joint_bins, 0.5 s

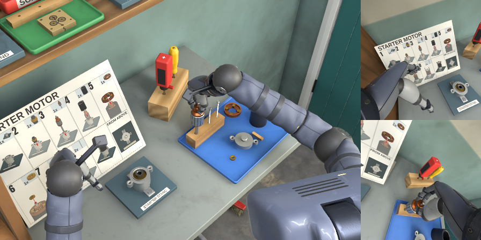R joints 62 30 -48 83 38 -83 37, 680 -196 165, 0 0 -100, 100 -2 0, 14, tips 15 33 124, 24 61 126, 4 63 125, -10 43 56, -22 42 51. L joints 41 23 -15 109 31 -97 48, 596 182 207, 9 -38 -92, -97 -24 0, 96, tips 15 12 123, 21 -106 124, 4 -106 125, -13 -107 122, -28 -104 102. Torso joints 735. Base. Camera -82 304 1145, 57 -33 -75, -49 -87 1

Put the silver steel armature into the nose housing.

143 125 132 128 135 111 124 1 128 128 128 128 128 128 128 128 128 128 128 128 128 128 128 128 128 128 128 128 128 128 255 128 128 128 128 128 128 128 128 128 128 128 128 128 128 128 128 128 128 128
